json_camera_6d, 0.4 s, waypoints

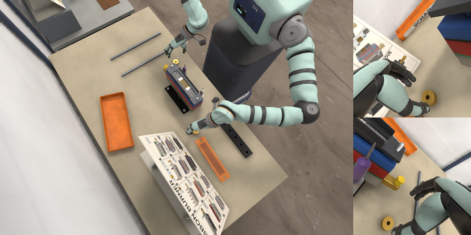R -1 -314 985, -2 31 95, -96 27 -11, 65, tips 12 1 104, 18 78 105, 3 78 105. L 89 53 920, -1 31 95, 94 -32 12, 44, tips 13 -11 105, 17 -68 105, 3 -68 105. Base. Camera 940, 2 -32 -95
{"right": {"position": [-0.001, -0.314, 0.985], "rotation": [0.294, 0.911, -0.289, -0.956, 0.272, -0.113], "gripper": 0.065, "thumb": [0.012, 0.001, 0.104], "index": [0.018, 0.078, 0.105], "middle": [0.003, 0.078, 0.105]}, "left": {"position": [0.089, 0.053, 0.920], "rotation": [-0.340, -0.897, 0.282, 0.940, -0.320, 0.116], "gripper": 0.044, "thumb": [0.013, -0.011, 0.105], "index": [0.017, -0.068, 0.105], "middle": [0.003, -0.068, 0.105]}, "base": [0.000, 0.000, 0.000]}

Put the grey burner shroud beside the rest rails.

{"right": {"position": [0.012, -0.277, 0.896], "rotation": [0.417, 0.868, -0.269, -0.909, 0.390, -0.150], "gripper": 0.066, "thumb": [0.012, 0.000, 0.104], "index": [0.018, 0.079, 0.105], "middle": [0.003, 0.078, 0.105]}, "left": {"position": [0.089, 0.054, 0.920], "rotation": [-0.340, -0.897, 0.281, 0.940, -0.320, 0.116], "gripper": 0.044, "thumb": [0.013, -0.011, 0.105], "index": [0.017, -0.068, 0.105], "middle": [0.003, -0.068, 0.105]}, "base": [0.000, 0.000, 0.000]}
